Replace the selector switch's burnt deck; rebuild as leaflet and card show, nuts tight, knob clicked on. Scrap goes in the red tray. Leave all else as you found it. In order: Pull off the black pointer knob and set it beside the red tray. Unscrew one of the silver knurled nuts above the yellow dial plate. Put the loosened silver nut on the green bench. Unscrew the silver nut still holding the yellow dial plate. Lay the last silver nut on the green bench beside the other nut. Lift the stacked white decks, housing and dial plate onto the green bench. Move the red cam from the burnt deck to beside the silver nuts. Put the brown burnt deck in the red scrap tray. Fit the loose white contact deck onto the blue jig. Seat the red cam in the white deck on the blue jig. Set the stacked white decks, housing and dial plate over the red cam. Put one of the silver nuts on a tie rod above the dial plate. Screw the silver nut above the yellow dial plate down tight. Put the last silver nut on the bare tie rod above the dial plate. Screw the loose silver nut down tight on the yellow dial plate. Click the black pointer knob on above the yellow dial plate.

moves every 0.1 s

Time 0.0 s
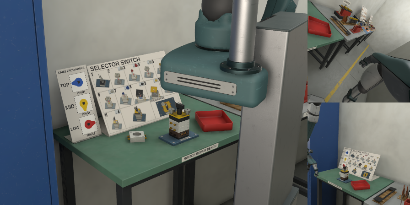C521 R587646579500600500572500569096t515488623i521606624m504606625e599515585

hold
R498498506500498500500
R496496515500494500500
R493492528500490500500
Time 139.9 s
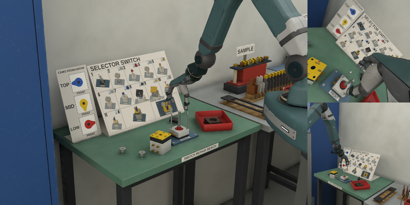C521 R521649643500600502433499574068t515505624i524588625m506589625e570521593

R472481461499490500500t500498500
R467496456499489500500
R468513457499489500500
R472528462499490500500
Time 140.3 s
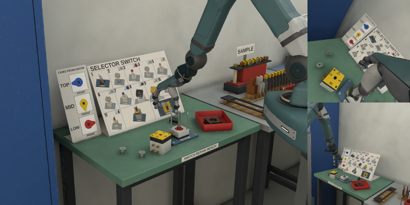C521 R508650627500600501422500563070t515504624i524589625m506589625e566519585

R480540474499494500500
R489546486499497500500
R496539494
R499527497
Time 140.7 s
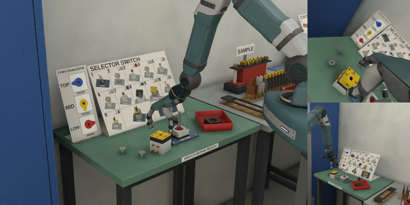C521 R504667621501600500419501559070t515504624i524589625m506589625e554530589

R500513498
R500504499
hold
hold
R500508500
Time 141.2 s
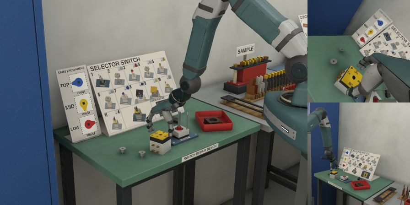C521 R504669621500600500419500559070t515504624i524589625m506589625e552533591

R500517500
R499525501
R499528501
R500525500
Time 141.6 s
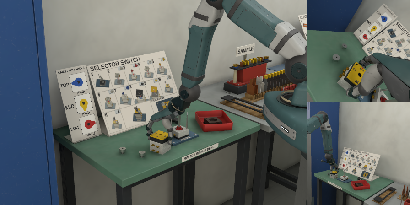C521 R504679621500600500419500559070t515504624i524589625m506589625e548541594

R501518500
R500509500
R500503500
hold
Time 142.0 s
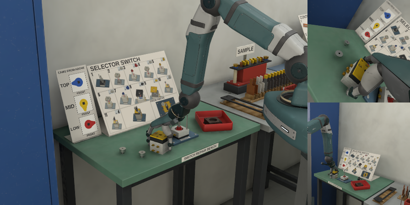C521 R504683621500600500419500559070t515504624i524589625m506589625e546545595

hold
Rt500507500i500493500m500494500
Rt500502500i500499500m500499500
Rt500508500i500496500m500497500
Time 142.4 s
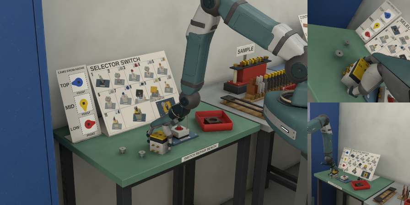C521 R504684621500600500419500559063t515508624i524586625m506586625e546545595

Rt500505500i500495500m500495500
hold
Rt500498500i500495500m500495500
Rt500499500i500499500m501500500
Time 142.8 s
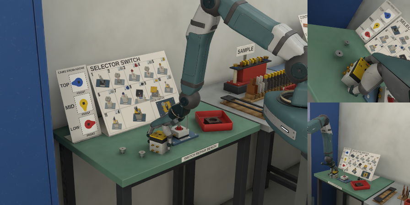C521 R504684621500600500419500559056t515510624i524581625m506581625e546545595

Rt500508500i500497500m500498500
Rt501515499i500494500m500494499
Rt501519498i499492499m500492498
R500499500t501517498i499491499
R500496500t501518498i499490499m500491498
R500492500
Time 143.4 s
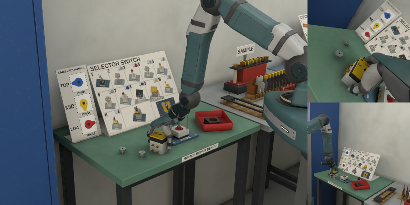C521 R504683621500600500419500559053t515512625i524580625m507580625e546545595

R500488500
R500486500
R500490500
R500495500
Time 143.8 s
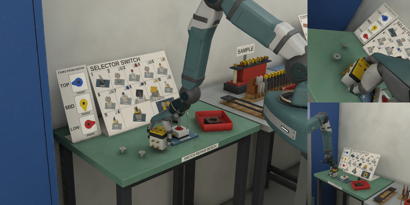C521 R504678621500600500419500559053t515512625i524580625m507580625e548541594

hold
hold
R500490500
R501478501500501501500
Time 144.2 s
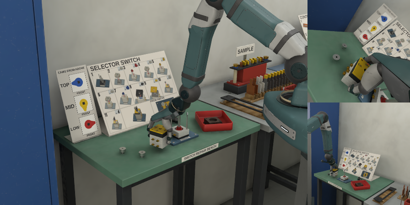C521 R504676621500600500419500559053t515512625i524580625m507580625e548539593

R504465505500502501500
R508458510500503500500
R514458520500506500500
R521463529500508500500
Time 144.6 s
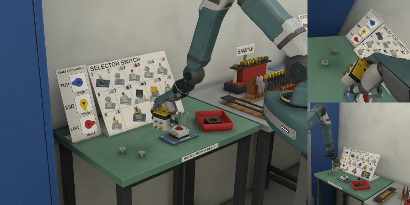C521 R508659627499600500424499565053t515512625i524580625m507580625e558527590

R526470536500510500500
R528477539500511500500
R528484540500511500500
R526492537500510500500
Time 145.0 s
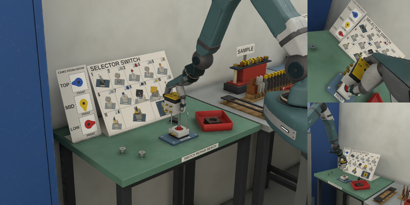C521 R520651643499600500435499576053t515512625i524580625m507580625e569521592

R518502525500507500500
R509511512
R504509504
hold
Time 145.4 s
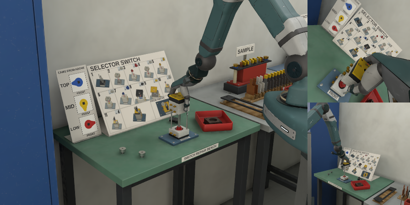C521 R523654648499600500438499579053t515512625i524580625m507580625e570523596

R501499500500500500500
hold
R500500500
R500502500
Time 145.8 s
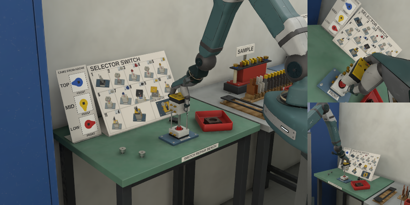C521 R523654648499600500438499579053t515512625i524580625m507580625e570523596

R501503500
R501504500
R500505500
R500505500
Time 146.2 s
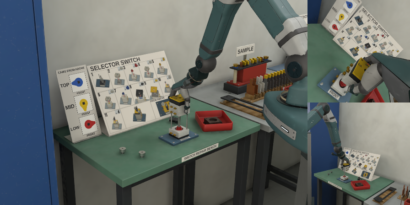C521 R524656648499600500438500579053t515512625i524580625m507580625e569524597

R500503500
hold
hold
hold
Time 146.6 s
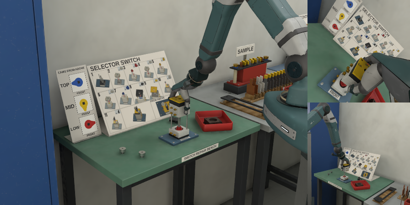C521 R524657648499600500438499579053t515512625i524580625m507580625e569525598

R500501500500499499500
R500503500
R500504499
R500503499
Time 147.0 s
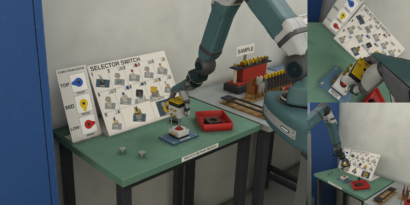C521 R523658648500600500438500578053t515512625i524580625m507580625e568526598

R500503500
R500499500
hold
hold
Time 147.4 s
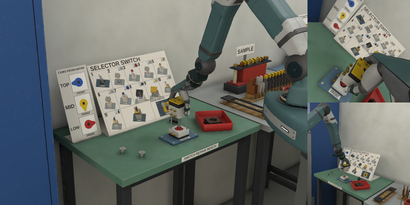C521 R523658648500600500437500578053t515512625i524580625m507580625e568526598

hold
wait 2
R500500500
R500501500
R499502501
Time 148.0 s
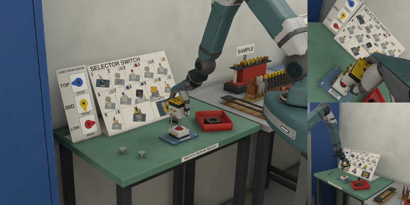C521 R523658648500600500438500578053t515512625i524580625m507580625e568526598

R501502500500501501500
R502501499
R501501498
hold
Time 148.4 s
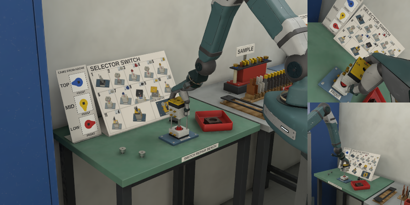C521 R524659647499600500438500579053t515512625i524580625m507580625e568526598

R500500501
R500499502
R501498502
hold
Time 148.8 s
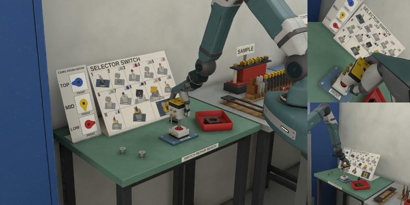C521 R524659648499600500438500579053t515512625i524580625m507580625e568526599

R500499499
R498499498500499500500
R499499499
hold
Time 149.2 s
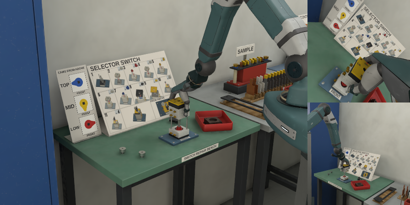C521 R523659648500600500438500578053t515512625i524580625m507580625e568526599

R501499501
hold
hold
hold
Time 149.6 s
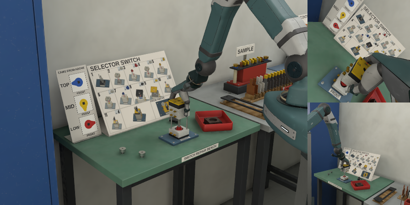C521 R524659648500600500438500578053t515512625i524580625m507580625e568526599

hold
R500500499
R500501499t502519497m499492499
hold
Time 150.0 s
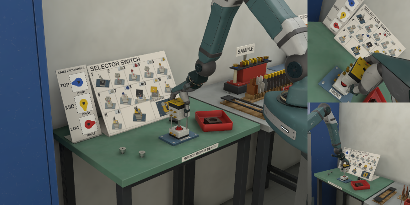C521 R524660648500600500438500578053t515512625i524580625m506580625e568527599

hold
hold
R500505500501500501500
R500510500
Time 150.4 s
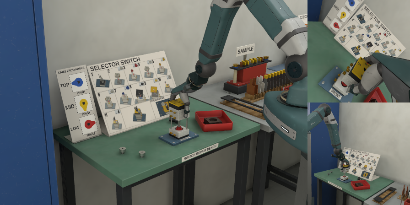C521 R524661648499600501438499578053t515512624i524580625m506580625e567527599

R500514500
R500514500
R500508500500501501500
hold
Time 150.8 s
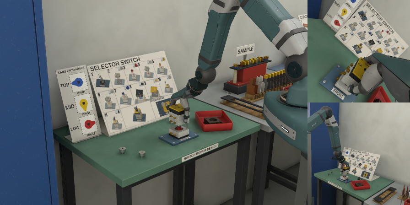C521 R523666648498600501438498579053t515512624i524580625m506580625e565531602

R500499500
hold
R500500501
R500506501
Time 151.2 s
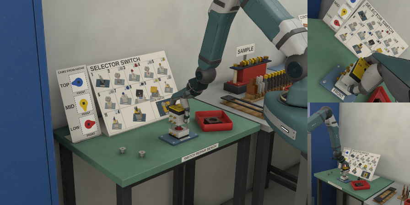C521 R523666648498600501438498579053t515512624i524580625m506580625e565532602

R500512500
R500515500
R500513501
R500510500
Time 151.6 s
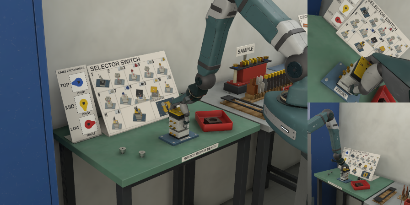C521 R523672648498600501438498579053t515512624i524580625m506580625e563536605

R500507500
R500504500
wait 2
Rt501509499i500495499m500496499
Rt500499500i500499500m500499500
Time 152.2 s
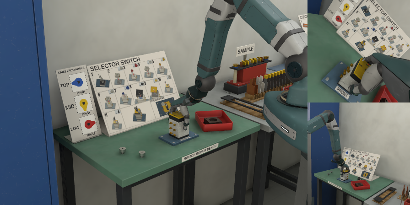C521 R523674648498600501438498579054t515511624i524580625m506580626e562538606

Rt500498500i500502500m500502500
Rt500496500i500504500m500504500
R501501500t500493500i500509500m500509500
hold
Rt501497500
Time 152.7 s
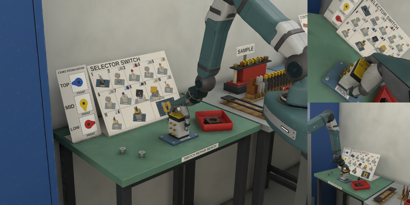C521 R523674648498600501438498579069t514505624i524588626m506588626e562538606

Ri500501500m500501500
hold
hold
R500490500
R500479500500499499500
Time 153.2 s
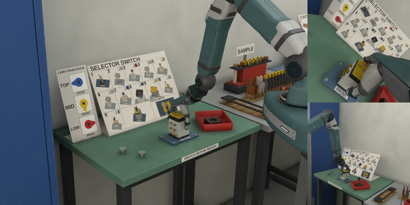C521 R523671648498600501438498579070t515504624i524589625m506589626e562537605

R500469500
R500465500499500499500
R500470500
R500478500
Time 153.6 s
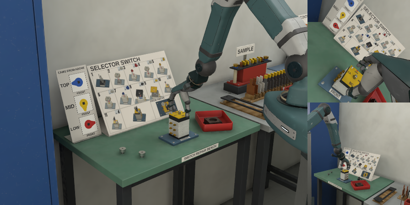C521 R524658648499600500438499578070t515504624i524589625m506589626e568527599

R499488500
hold
hold
hold
Ri500501500m500499499
